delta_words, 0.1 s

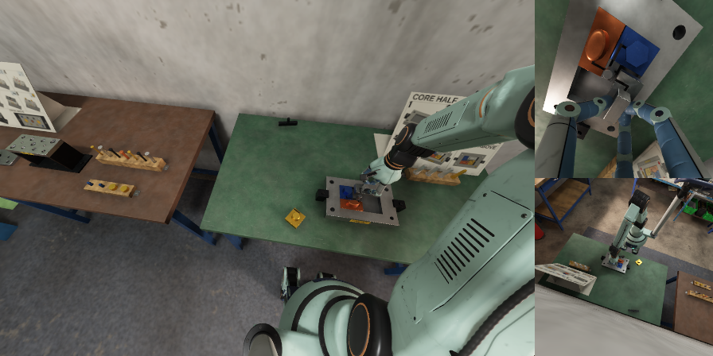R 388 599 312, 2 100 1, 16 -1 99, 10, tips 0 -26 146, 5 4 145, -5 4 146. Base. Camera 1506, 0 87 50, 100 0 0

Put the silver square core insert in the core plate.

R left 1 down 2 near 1 tipnear 1 open 8t500525488i473483477m527483475
